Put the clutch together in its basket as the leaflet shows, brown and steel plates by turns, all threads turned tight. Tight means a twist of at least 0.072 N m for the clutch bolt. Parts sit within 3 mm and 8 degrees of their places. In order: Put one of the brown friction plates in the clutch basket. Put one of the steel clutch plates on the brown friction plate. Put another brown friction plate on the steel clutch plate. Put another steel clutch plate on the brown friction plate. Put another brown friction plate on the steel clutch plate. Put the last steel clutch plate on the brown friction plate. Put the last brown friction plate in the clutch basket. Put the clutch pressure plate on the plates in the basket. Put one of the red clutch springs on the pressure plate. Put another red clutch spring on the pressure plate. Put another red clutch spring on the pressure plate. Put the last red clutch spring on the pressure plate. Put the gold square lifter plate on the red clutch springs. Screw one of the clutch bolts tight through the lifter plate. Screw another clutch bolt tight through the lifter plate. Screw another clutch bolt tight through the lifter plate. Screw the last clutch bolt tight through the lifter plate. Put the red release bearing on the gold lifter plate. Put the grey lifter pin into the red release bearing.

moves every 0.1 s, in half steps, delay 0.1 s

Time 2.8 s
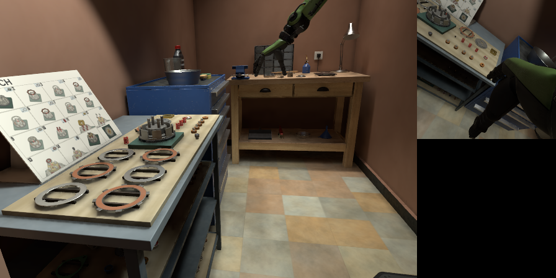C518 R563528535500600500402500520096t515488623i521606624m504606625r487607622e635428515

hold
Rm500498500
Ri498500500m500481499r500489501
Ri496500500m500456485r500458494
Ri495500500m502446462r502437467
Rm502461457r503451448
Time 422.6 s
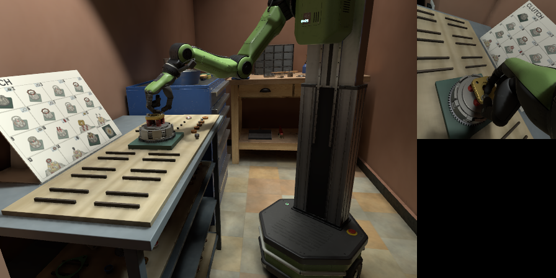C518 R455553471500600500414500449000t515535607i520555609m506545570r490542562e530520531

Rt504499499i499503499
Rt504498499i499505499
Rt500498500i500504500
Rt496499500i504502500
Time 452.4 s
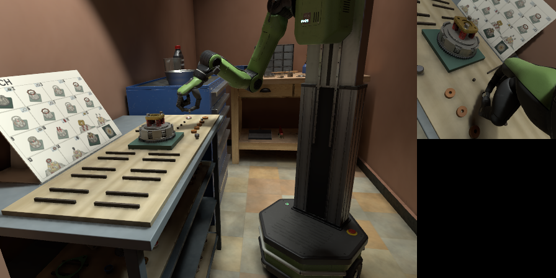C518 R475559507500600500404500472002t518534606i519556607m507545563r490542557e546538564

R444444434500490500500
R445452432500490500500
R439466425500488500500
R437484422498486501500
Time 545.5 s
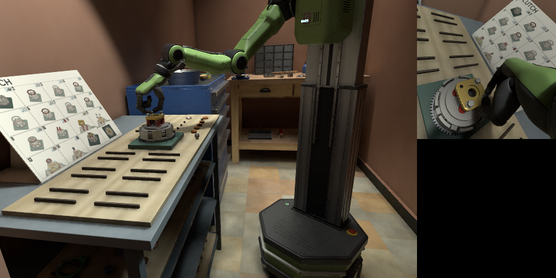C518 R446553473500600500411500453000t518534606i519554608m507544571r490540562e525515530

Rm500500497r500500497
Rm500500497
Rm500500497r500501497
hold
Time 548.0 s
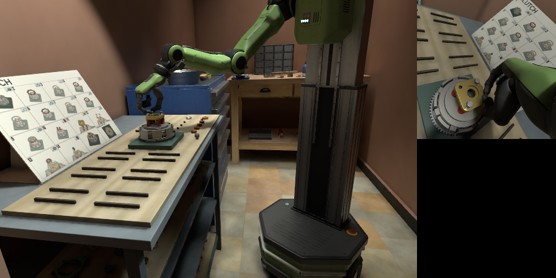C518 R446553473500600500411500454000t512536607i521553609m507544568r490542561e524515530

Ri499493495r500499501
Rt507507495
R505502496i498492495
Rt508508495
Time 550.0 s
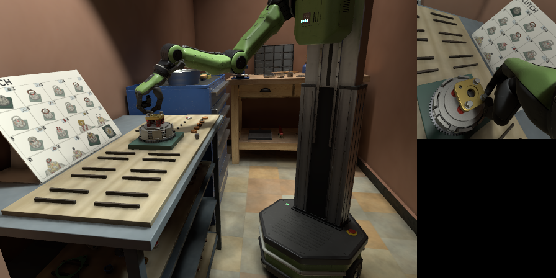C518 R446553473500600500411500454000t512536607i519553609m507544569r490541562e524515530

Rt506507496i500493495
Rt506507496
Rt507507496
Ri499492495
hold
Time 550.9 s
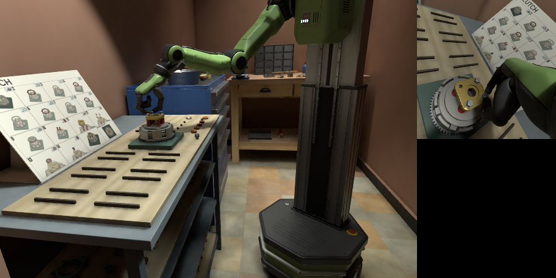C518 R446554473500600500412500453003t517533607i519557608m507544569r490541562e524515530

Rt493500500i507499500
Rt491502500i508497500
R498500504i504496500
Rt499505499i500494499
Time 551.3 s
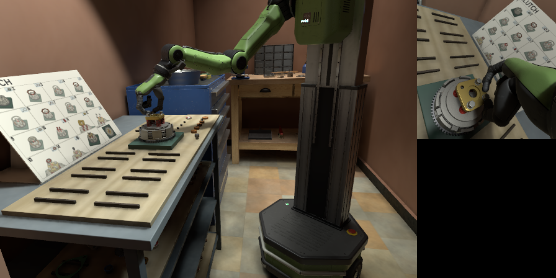C518 R446554473500600500412500453003t510533607i527557609m507544569r490541562e525515530

R500500500t504508498i496492497
Rt506510497i494490496
R502498499t507506498i495492496
R502500499i498493495
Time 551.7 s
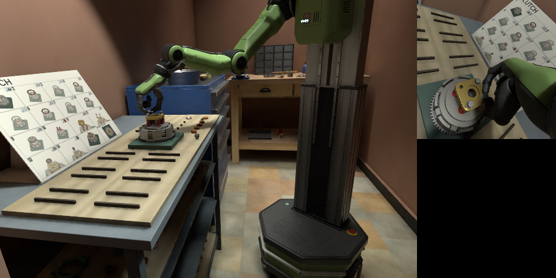C518 R446553473500600500411500453000t511537607i522553609m507544569r490541562e524515530

Rt507507496i500494496
Ri498493495
Rt507507496
hold
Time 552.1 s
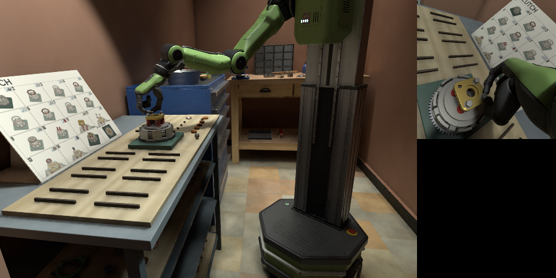C518 R446554473500600500411500454000t513537607i522553609m507544569r490541562e524515530

Rt508507496
Rt508507495
hold
Rt506506496i499494495
Rt506501498i498500498
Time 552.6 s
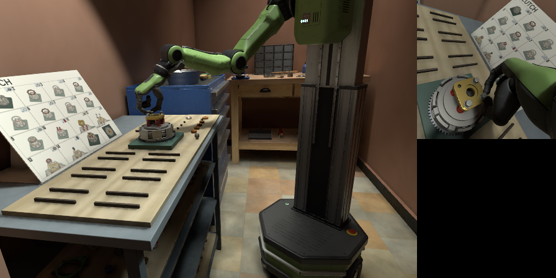C518 R446554474500600500411500454000t514536606i521553609m507544569r490541562e524515530

Rt505496500i497505500
Ri498506500
hold
hold
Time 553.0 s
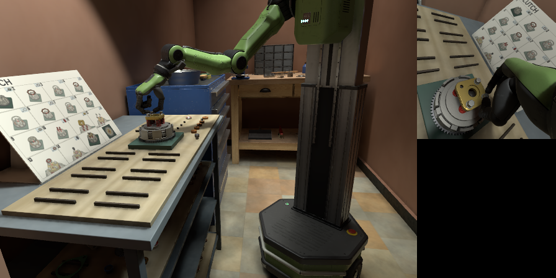C518 R447554473500600500412500453004t518532607i518558608m507544569r490541562e525515530

hold
R498500504
Ri500501500m500500501
Rt499500500i500503500m500499504r500499504
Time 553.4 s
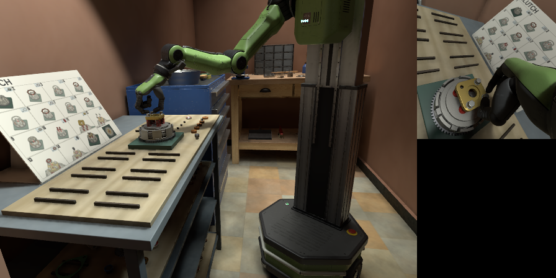C518 R446554473500600500412500453005t519532606i518559608m507544569r490541562e525515530

hold
R499500498500498500500m499500502
R500500497505490503500t499499500m499501502r500500501
R500498497510482505500
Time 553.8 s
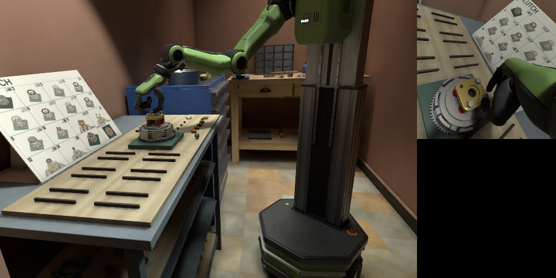C518 R446554473500600501412500452006t518532607i518562608m506543573r490540565e524515530

R500498497512478508500m500500501
R503500497513474510500
R503500497515474511500t500501500
R502500499513474512500
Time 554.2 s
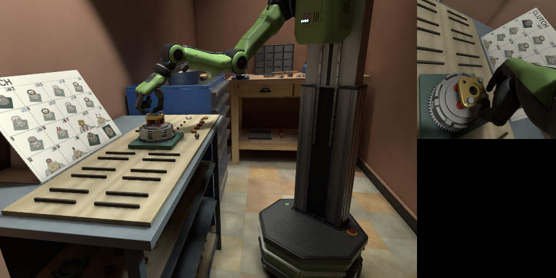C518 R446553473492599510422500438007t517531607i518562608m506543574r490540566e525515529

R503500497513474512500
R503500497513476512500
R500498497510478512500
R502500499508484509500
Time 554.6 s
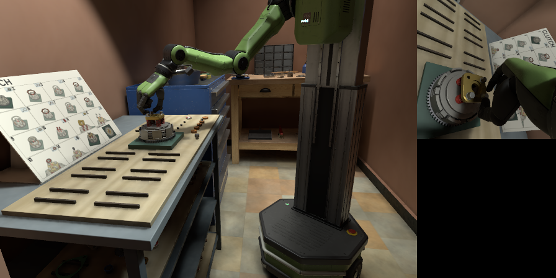C518 R446553473480597517435500424006t517531607i518562608m506543574r490540566e526516529

R502500499504492505500
hold
hold
R500500500500500500500t500505500i500495500
Rt500500499
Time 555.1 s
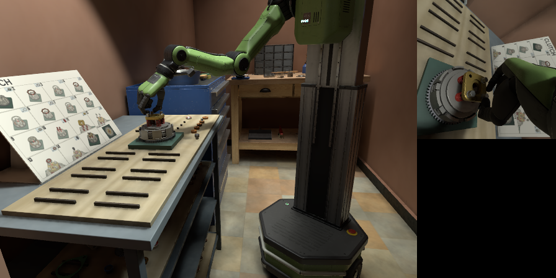C518 R446553473476595518439500421006t517531607i518562608m506543574r490540566e527517529

Rt500499500i500495500
Ri500495500
Ri500495500
Ri501495500
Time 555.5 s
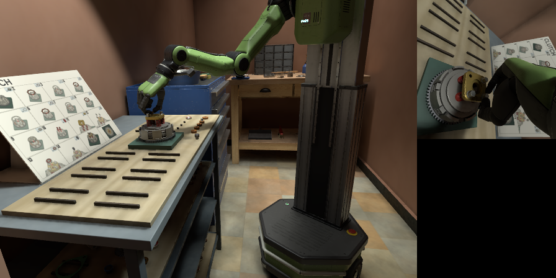C518 R446553473476595518439500421004t517531607i518557608m506543574r490540566e527517529

Rt501507497i501494496m500500499
Rt502518491i503486489m500500497r500500497
Rt503525484i505479482
Rt504525483i506478481m500500497r500500497
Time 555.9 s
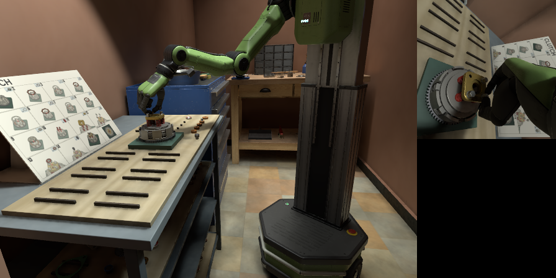C518 R446553473476595518439500421001t518533606i519555608m506543572r490540564e527517529

Rt504527482i506476479m500500497r500500497
Rt503525484i505477481m500500497
R500500500499502498500t503521487i505480485m500500497r500500497
R500502500495510494500t502516490i504483488m500500497r500501497
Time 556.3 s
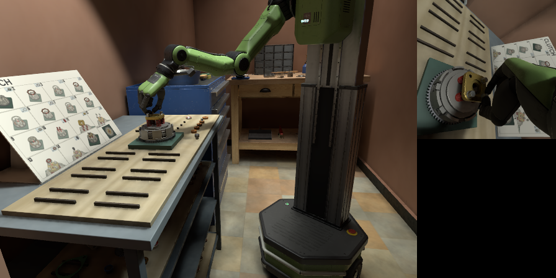C518 R446553473476595518439500421000t517534607i519555609m506543568r490540561e527517529

R497502500491518489500t502513493i503486491m500500497
R498500501488524486500t502514492i503485490m500500497r500501497
R498500501487528485500m500500497
R497502503486530486500t503513492i503486490m500501498r500501498
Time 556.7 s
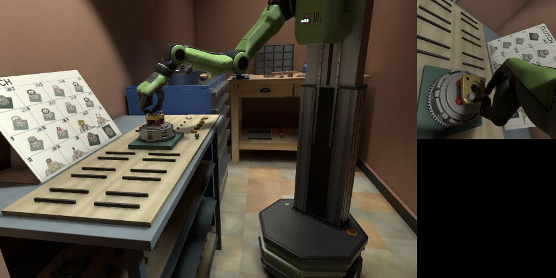C518 R446553473486598514428500431000t516534607i519555609m506544565r490542557e526515529

R498500501484530487500t503514492i503485490r500502499
R498500501482530489500m500501499
R498502501482530489500t503512493i503487491
R498502501482530489500t503514492i503486490
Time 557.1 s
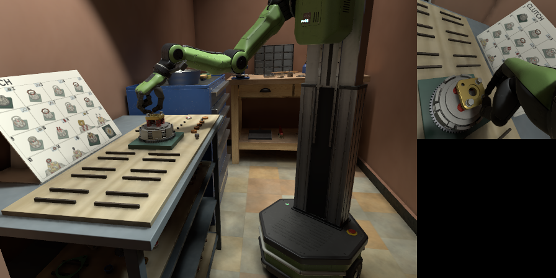C518 R446553473498600503414500449000t516534607i519554609m506545563r490543555e525515530

R498502501482530491500t504517490i504484488
R498502501481530493500t504519488i504482486
R500502503481528493500t505522486i505480483
R500502503479528494500t506524484i506478481
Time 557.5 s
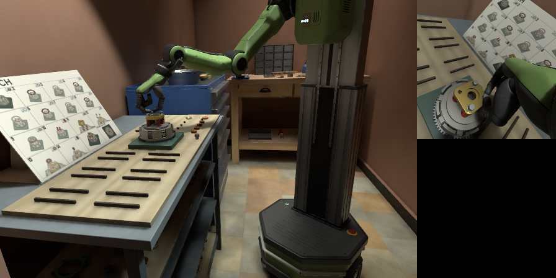C518 R447553473504599489405500469000t516534607i519554609m506545562r490544555e525516531

R500502503479528494500t506526482i506476479
R500504500481524496500
R500504500485518497500
R500504500492510499500
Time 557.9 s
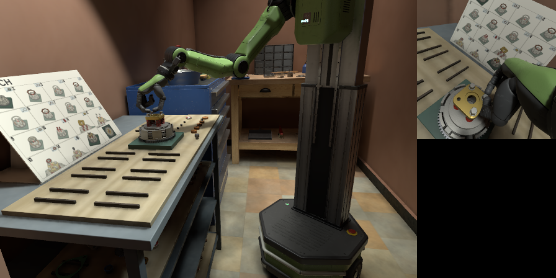C518 R447553473503596473401500488000t515535607i519554609m506545562r490544555e527519534

hold
hold
R499500498500500500500
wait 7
Rt507524484i506478481
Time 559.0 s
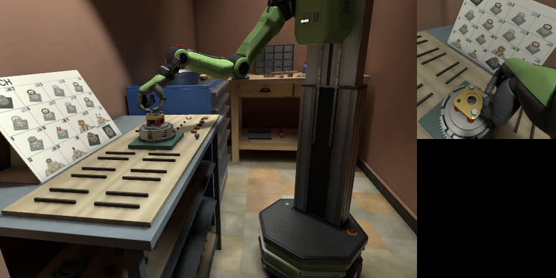C518 R447553473503596471400500491000t516535607i519554609m506545562r490544555e527520535

Rt503512494i502488493
Rt500499500i500501500
Rt499498500i499502500
Rt500497500i499504500
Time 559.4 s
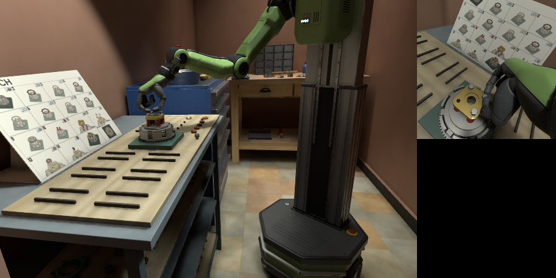C518 R447553473503596471400500491001t516534607i519554609m506545562r490544555e527520535

R500502500t500496500i499504500
Rt501492500i499510499m500499504r500498503
Rt501495500i499508499m500498507r500497506
Rt501499500m500498507r500498507
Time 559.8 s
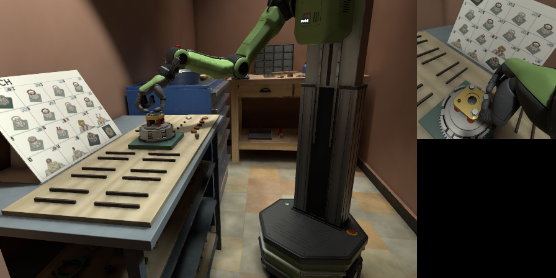C518 R447553473503596471400500491011t516527607i518563608m506544565r490542557e527520535

Rt501502500i500501500m500500506r500499506
Rm500501505r500500504
Rr500500503
hold
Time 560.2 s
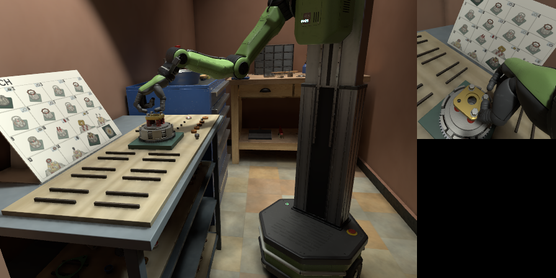C518 R447553473503596471400500490011t517528607i518565608m506543573r490541565e527520535

R502498499503498500500m500500501
R500496497506494500500
R500494497507492502500
R499494498510490502500
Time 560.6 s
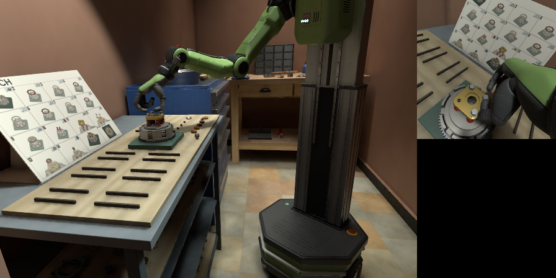C518 R447553473503596473401500488011t517528607i518565608m506543574r490541566e527520534

R500490497513486502500
R500484497515480503500
R500482497517478504500
R500482497518476506500
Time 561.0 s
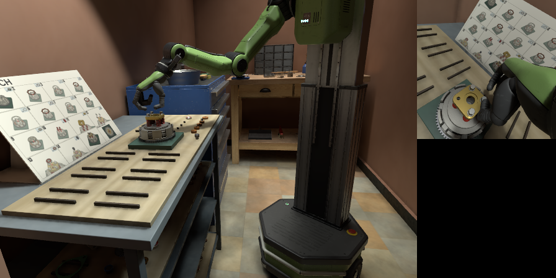C518 R446550473504599484403500476011t517528607i518565608m506543574r490541566e525517532

R500482497518476506500
R500484497517476504500
R500486497512480505500
R502490499510486505500
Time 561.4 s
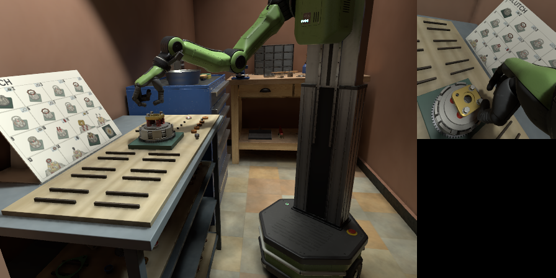C518 R446547473502600497409500459011t517528607i518565608m506543574r490541566e524514530

R500494500505492503500
hold
hold
R515500521500504500500
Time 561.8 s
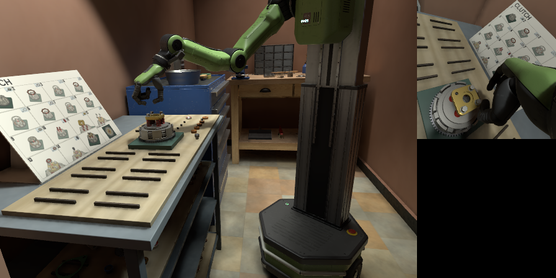C518 R446546473500600500411500454011t517528607i518565608m506543574r490541566e523513529

R530500545500508500500
R546502566500512500500
R553504578500516500500
R557510583502518499500
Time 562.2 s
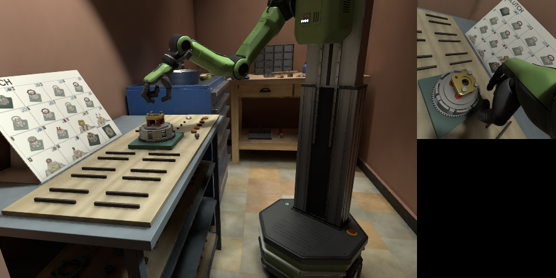C518 R454546483500600500408499460011t517528607i518565608m506543574r490541566e528521536

R559514581502518499500
R556520581502518499500
R556526581502518499500
R556528581502518499500
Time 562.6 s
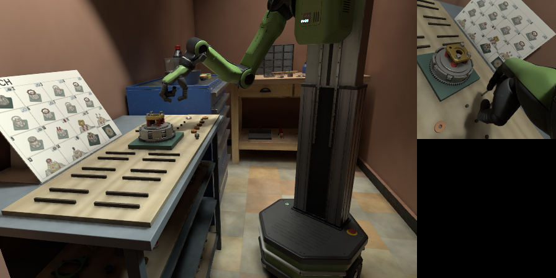C518 R466549501500600500404500473011t517528607i518565608m506543574r490541566e536532553

R556528581500518500500
R554530580500518500500
R556532578502518499500
R553534575502518499500
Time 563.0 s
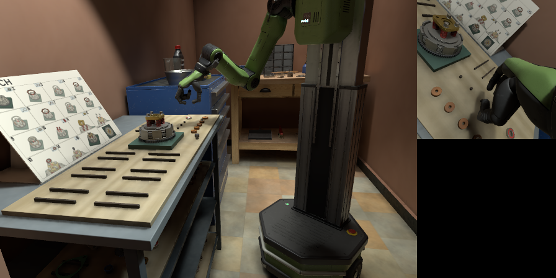C518 R478556518499600500401499486011t517528607i518565608m506543574r490541566e545537572

R548538569502514499500
R532540547
R517538523
R505524506
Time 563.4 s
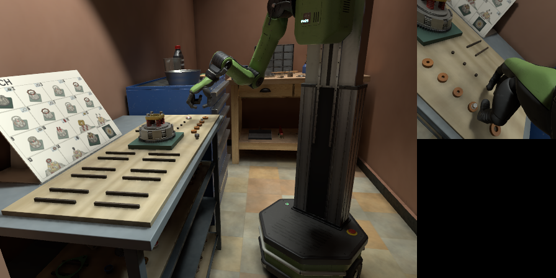C518 R487564531500600500400500494011t517528607i518565608m506543574r490541566e554537589

R500508500500500500500
hold
hold
R502526499500494500500
R500550497500490500500
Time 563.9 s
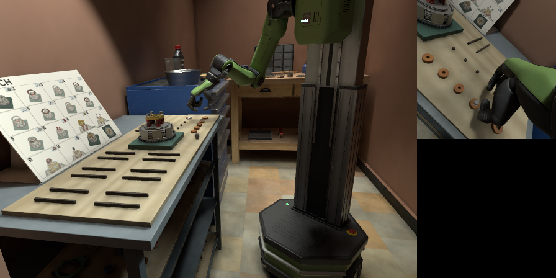C518 R487566531500600500400500494011t517528607i518565608m506543574r490541566e555537590

R502552499500490500500
R502540499500492500500
R502522499
R500508500500498500500
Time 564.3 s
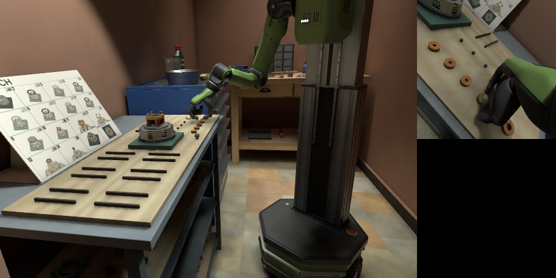C518 R488576531501600500401501486011t517528607i518565608m506543574r490541566e560538591

R500500500
hold
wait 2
Rt500505500i500495500
R500500500
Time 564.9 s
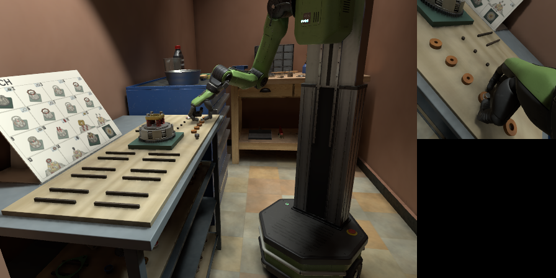C518 R488576531501600500401501486011t517528607i518565608m506543574r490541566e560538591

Ri501495500
Ri501495500
Rt501501500i501495500
Rt501502500i500499500
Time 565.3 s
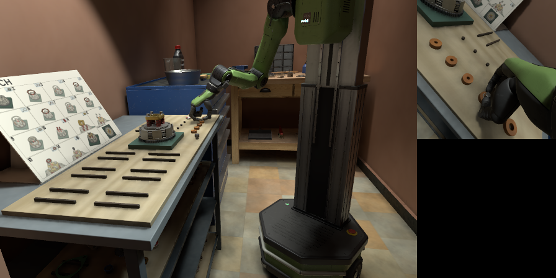C518 R487576531500600500401501486003t517533607i518560608m506543574r490541566e560538591

Rt500499499i500499499
Rt500501498i500497498m500500499r500500499
Rt501504497i501494497m500500497r500500497
Rt501506497i501494497
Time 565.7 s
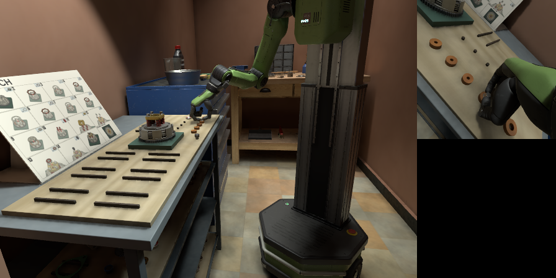C518 R487576531501600500401501486002t517533606i519557608m506543574r490541566e560538591

Ri501494497m500500497r500500497
Ri501493497m500500497r500500497
R499490498m500500497
R499472496500502500500m500500497r500500497
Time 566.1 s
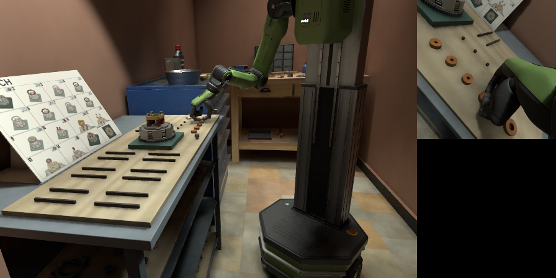C518 R488577531501600500401501486001t518534606i518557608m506544570r490541562e560538591

R490454479t500505498i501494497m500500497
R476444453500496500500t500503499i501496498m500500497r500501497
R465442430500490500500t499502499m500501498r500501499
R460446419500486500500i501497498
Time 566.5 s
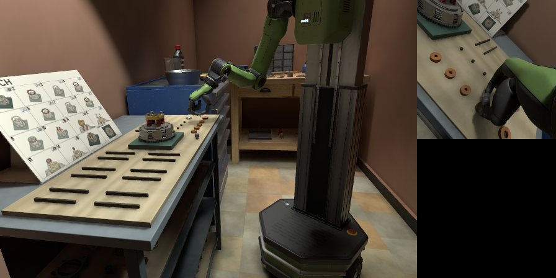C518 R485568526500600500401500486001t518534607i518557608m507544566r490541558e555539585

R457448416500482500500m500500501r500500501
R457448416500482500500
R459450414500482500500
R459450414498480501500
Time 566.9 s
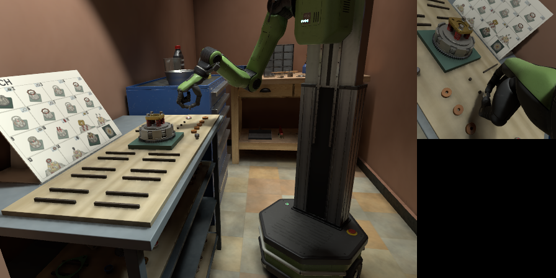C518 R476556508500600500403501474002t517534607i519557608m507544566r490542558e545538564

R458454413498480501500
R456460411500480500500
R455472410500480500500i500496498r500500501
R454486405498480501500t500503498
